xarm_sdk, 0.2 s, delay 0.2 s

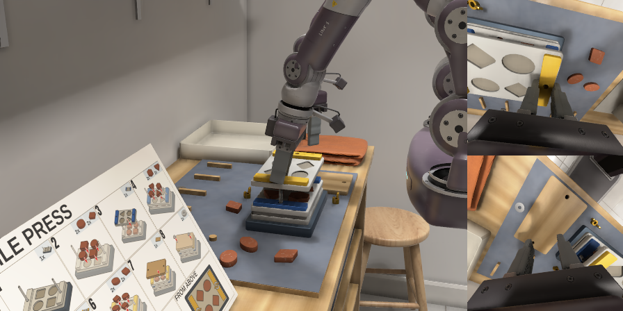R 398 -202 132, 0 1 -100, -72 70 1, 45. L 402 82 135, 21 -1 -98, 0 100 -1, 25. Base. Camera 151 1191 548, 29 -91 -31, -95 -30 -1
right.set_servo_cartesian([398.2, -202.4, 131.9, 179.6, 0.1, -134.0])
right.set_gripper_position(404)
left.set_servo_cartesian([401.8, 82.1, 134.9, -179.6, 12.0, -179.9])
left.set_gripper_position(230)
base.move(0.0, 0.0, 0.0)

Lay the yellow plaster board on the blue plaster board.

right.set_servo_cartesian([397.9, -202.5, 132.0, 179.6, 0.1, -134.0])
left.set_servo_cartesian([401.2, 81.4, 119.6, -179.2, 12.0, -179.8])
left.set_gripper_position(3)
base.move(0.1, 0.0, 0.0)
